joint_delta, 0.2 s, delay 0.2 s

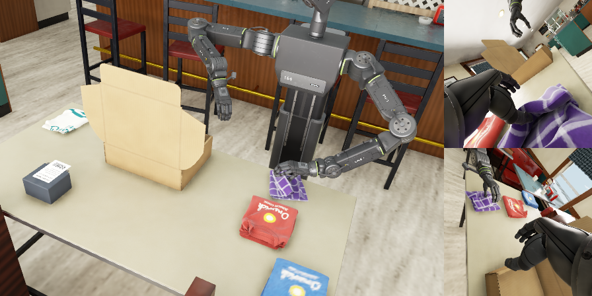R joints 107 91 -118 138 79 -46 4, 370 -245 222, 0 0 -100, 71 71 0, 44, tips 13 11 104, 18 68 106, 3 68 105, -11 68 102, -23 70 92. L joints 59 49 -111 100 52 22 3, 421 48 55, 22 -57 -79, -29 74 -61, 55, tips 13 -5 105, 17 -73 105, 3 -73 105, -11 -71 103, -24 -74 92. Torso joints 787. Base. Camera 1671 240 1031, -77 -28 -58, -40 91 9

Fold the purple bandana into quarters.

Rt500499500l500500500 L499496515510509481494501t500500500i500499500m500500500r501497500l500499500 B500500500
